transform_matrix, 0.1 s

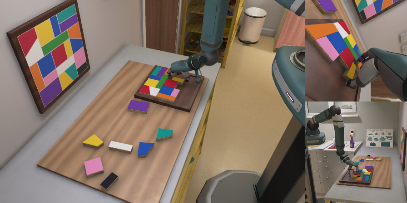R 417 -336 47, -3 -37 -93, 93 -34 11, 41, tips 15 8 124, 15 85 125, 6 44 73. Base. Camera 492 621 746, 3 -75 -66, -100 -5 0
matrix: 0.359 0.933 -0.030 0.417 0.865 -0.344 -0.366 -0.336 -0.352 0.106 -0.930 0.047; gripper: 0.041; thumb: 0.015 0.008 0.124; index: 0.015 0.085 0.125; middle: 0.006 0.044 0.073
base: 0.000 0.000 0.000

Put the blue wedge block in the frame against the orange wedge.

matrix: 0.403 0.915 0.018 0.422 0.847 -0.365 -0.387 -0.337 -0.348 0.171 -0.922 0.050; gripper: 0.040; middle: 0.006 0.044 0.074
